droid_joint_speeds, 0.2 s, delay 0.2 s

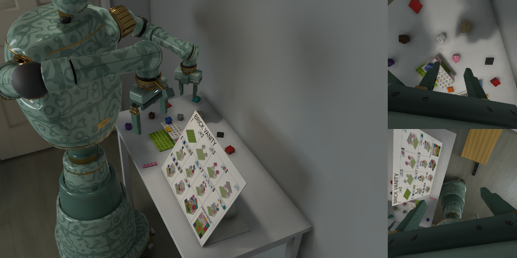R joints 125 24 -105 88 -96 109 -154, 465 -103 511, 0 0 -100, 0 -100 0, 110. L joints -42 49 31 127 91 -109 150, 208 457 179, 0 -1 -100, 97 26 -1, 50. Torso joints 418. Base. Camera 1123 -869 1302, -43 64 -63, 83 56 2

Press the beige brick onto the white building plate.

[0.00, 0.00, 0.00, -0.01, 0.00, 0.01, -0.01, 0.00, 0.54, -0.23, -0.44, -0.92, -0.56, 0.48, -0.58, 0.55, -0.002, 0.000, 0.000, 0.00]
